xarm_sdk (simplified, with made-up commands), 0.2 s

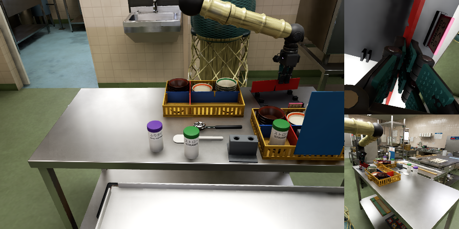R 490 356 90, -1 0 -100, -95 -30 1, 3. Base. Camera 1756 103 697, -80 -21 -56, -22 97 -4
arm.set_servo_cartesian([490.0, 356.0, 89.8, 179.7, 0.0, -72.7])
arm.set_gripper_position(24)
base.move(0.0, 0.0, 0.0)

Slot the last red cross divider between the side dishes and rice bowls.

arm.set_servo_cartesian([497.4, 341.5, 135.6, 179.5, -0.5, -77.2])
arm.set_gripper_position(0)
